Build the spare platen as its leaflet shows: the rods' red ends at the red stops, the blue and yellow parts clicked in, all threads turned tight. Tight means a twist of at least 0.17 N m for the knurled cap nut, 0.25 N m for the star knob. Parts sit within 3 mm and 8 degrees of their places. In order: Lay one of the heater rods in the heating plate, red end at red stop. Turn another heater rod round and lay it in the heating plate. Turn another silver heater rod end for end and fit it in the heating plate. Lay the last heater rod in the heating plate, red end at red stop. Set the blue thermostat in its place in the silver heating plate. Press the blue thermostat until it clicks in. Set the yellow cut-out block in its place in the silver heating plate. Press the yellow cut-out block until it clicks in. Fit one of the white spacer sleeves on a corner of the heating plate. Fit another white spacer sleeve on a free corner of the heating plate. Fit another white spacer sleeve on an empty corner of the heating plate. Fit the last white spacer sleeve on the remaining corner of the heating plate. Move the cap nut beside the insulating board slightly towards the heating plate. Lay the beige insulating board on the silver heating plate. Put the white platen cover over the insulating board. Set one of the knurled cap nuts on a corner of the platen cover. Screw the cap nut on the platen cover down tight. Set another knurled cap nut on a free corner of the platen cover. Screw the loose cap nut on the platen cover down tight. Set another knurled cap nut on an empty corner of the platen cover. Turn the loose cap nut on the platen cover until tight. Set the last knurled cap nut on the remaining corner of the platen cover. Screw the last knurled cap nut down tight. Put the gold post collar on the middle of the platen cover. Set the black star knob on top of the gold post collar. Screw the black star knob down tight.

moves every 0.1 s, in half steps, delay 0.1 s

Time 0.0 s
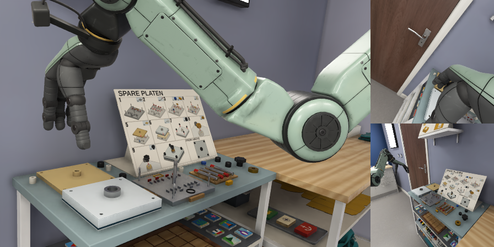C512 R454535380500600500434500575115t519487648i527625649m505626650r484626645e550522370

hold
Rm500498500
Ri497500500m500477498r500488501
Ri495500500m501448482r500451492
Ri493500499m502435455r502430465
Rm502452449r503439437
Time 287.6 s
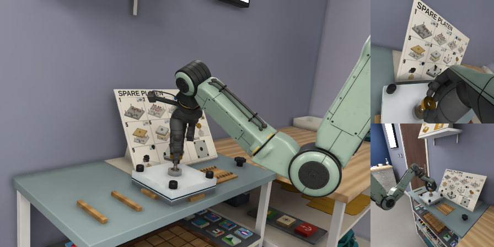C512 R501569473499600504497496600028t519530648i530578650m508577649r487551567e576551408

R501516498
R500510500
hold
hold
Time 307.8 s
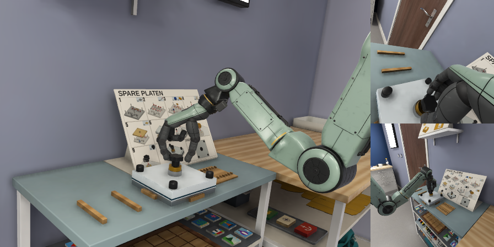C512 R501570474496600501401496516042t520522648i531583650m508581650r487548580e585552416

R501500498500560500500t501521497i498487497m500492497r500500496
R503498500500570500500t502525494i498485496m499488496
R503498500500572500500r500500496
R502500501501572498500t505523494i498484496m499486495r500500497
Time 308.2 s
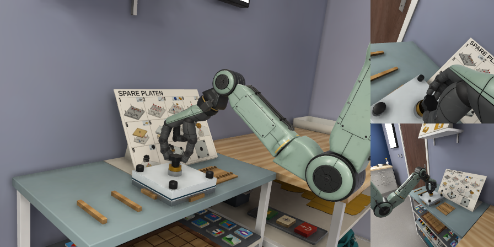C512 R501570473497600501420497560034t516528648i532580650m508582650r487548576e587554409

R503498502503572500500t507523495m499485495r500500497
R503498502503572500500i497485496r500500497
R503498502500576500500t511523494r500501497
R503498500500572500500
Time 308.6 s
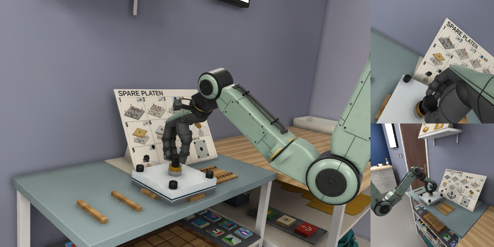C512 R500570473498600503468497595032t512528648i533578650m508581650r487549571e583553407

R503498500501544498500t515523494r500501497
hold
Rt517523494r500501498
hold
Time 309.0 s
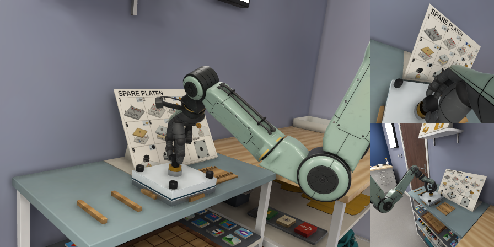C512 R500570473499600504479496598032t512529647i533577650m508581650r487550569e580553407

Rt513517497i497491497m499489496
Rt504505499i499497499m500497499
Rt499500500i500501500m500501500r500499501
Rt500499500
R504494501t500499500i499500500
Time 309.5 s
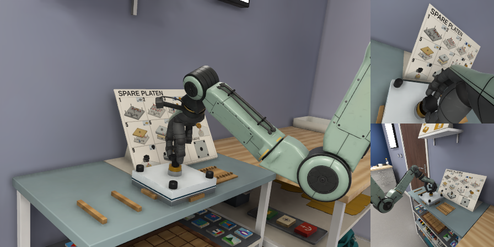C512 R500570473499600504480496598035t511527647i533580650m508583650r487550569e580553407

R504480501t500499500i499500500m500501500
R502458501500502500500t500497500i499502500m500503500
R500430500t503494501i499507499m500507500r500499503
R500412500t505492501i499512500m500509500r500499506
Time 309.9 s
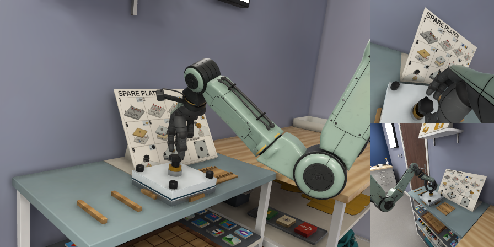C512 R501559473499600504481496598044t513523648i532585650m508588650r487549571e576551409

R498404499t506495501m500506500r500499507
R498410499t505498501i499505500r500500506
R500432500r500500504
R500458500t502501500r500500503
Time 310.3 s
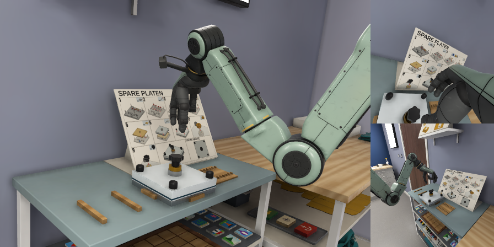C512 R501543473499600504481496598054t518519649i531592650m508592650r487548578e566547414

R500490500
R499512502
hold
R500504500
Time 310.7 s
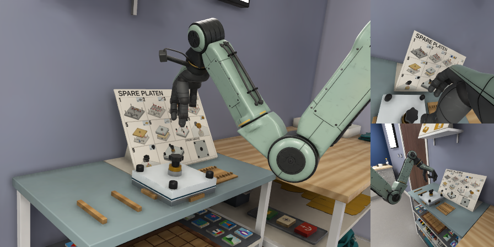C512 R501542473499600504481496598053t519520649i531592650m508592650r487548579e566547414

hold
hold
hold
hold
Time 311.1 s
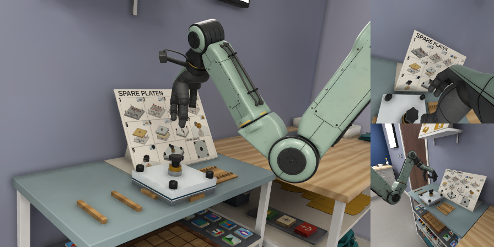C512 R501543473499600504481496598053t519520649i531592650m508592650r487548579e566547414

hold
hold
hold
hold
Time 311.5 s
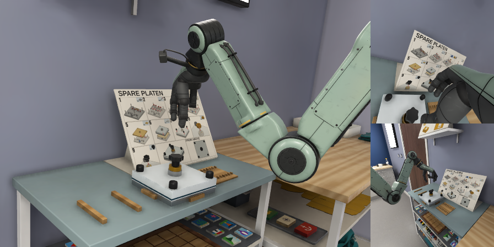C512 R501543473499600504481496598053t519520649i531592650m508592650r487548579e566547414

done
